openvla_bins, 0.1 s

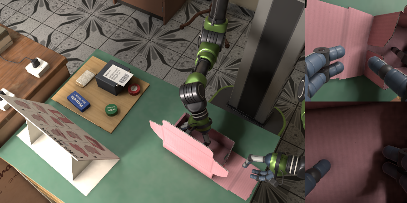R 158 162 1287, -18 70 69, -78 -53 33, 67, tips 0 -42 145, 12 42 147, -12 42 147. L 352 244 1148, -56 32 76, -70 -68 -22, 29, tips 0 24 145, 12 -22 147, -12 -23 146. Base. Camera 1989, -4 -55 -83

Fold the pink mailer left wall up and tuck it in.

128 128 128 128 128 128 138 128 128 128 128 128 128 128 128 128 136 137 126 130 126 130 60 128 128 128 128 128 128 128 128 128 128 128 128
